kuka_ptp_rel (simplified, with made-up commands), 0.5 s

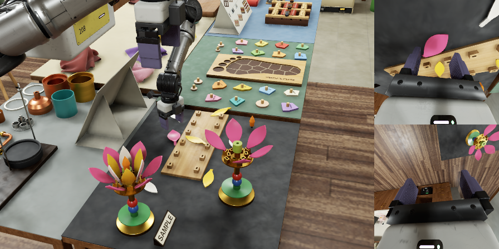R joints 111 64 -86 101 104 -110 40, 469 -389 650, 0 0 -100, 0 100 0, 94. L joints 43 45 -111 114 31 -62 61, 239 204 70, 1 0 -100, 50 87 0, 64. Torso joints 553. Base. Camera 761 -1086 975, -28 78 -55, 95 31 -5

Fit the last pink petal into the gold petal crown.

L: PTP_REL {A1 -1.84, A2 -0.98, A3 -1.18, A4 -3.92, A5 -1.96, A6 3.20, A7 -3.21}
